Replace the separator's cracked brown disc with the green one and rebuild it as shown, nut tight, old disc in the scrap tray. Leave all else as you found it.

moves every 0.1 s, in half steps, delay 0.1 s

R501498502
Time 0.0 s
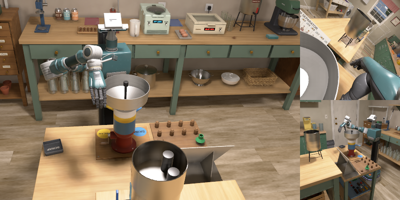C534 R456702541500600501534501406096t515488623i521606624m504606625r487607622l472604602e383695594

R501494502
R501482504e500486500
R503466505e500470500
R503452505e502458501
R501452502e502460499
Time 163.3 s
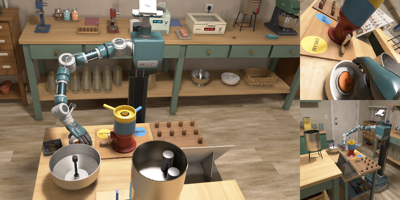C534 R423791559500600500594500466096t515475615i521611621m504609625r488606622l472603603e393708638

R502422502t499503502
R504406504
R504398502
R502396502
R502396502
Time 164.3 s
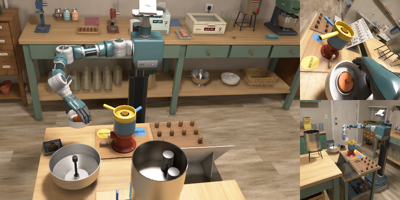C534 R423744560499600500594500466096t515473615i521610621m504608625r488605622l472603603e388697645

R573436516500494500500
R589456518500492498500
R599476519500492500500
R603490519500492500500
R603498521500492500500
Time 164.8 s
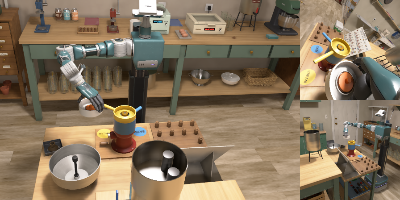C534 R443729563500600500596500471096t516473615i521610621m504608625r488605622l472603603e390695641

R602500523500492498500
R602498523500492498500
R601498521500492500500
R599498519500492500500
R591500518500492500500
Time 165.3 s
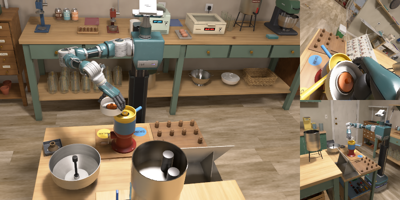C534 R470729568500600500598500479096t516473615i521610621m504608625r488605622l472603603e395696632

R565506516
R535510509500498498500
R514508505
hold
hold
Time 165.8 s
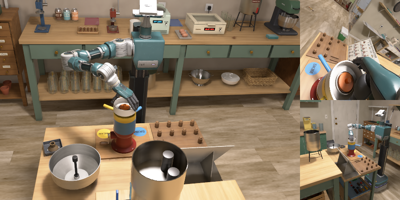C534 R484730571500600501598500483096t516473615i521610621m504608625r488605622l472603603e400697626

hold
R504498502500498502500
R506502503
R506508501
R502512502
R500512502
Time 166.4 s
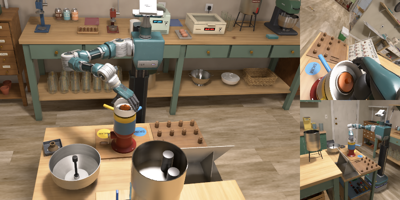C534 R485731571500600501599501483096t516473615i521610621m504608625r488605622l472603603e401697625

R500510502
R502506502
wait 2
Rt500502501i499497501m500495501
Rt501500500i500500501m500500501r501500500
Rt500499499i500501499m500501499r500501500l500501500
Rt499498499i500501499m500501499r500502499l500502499
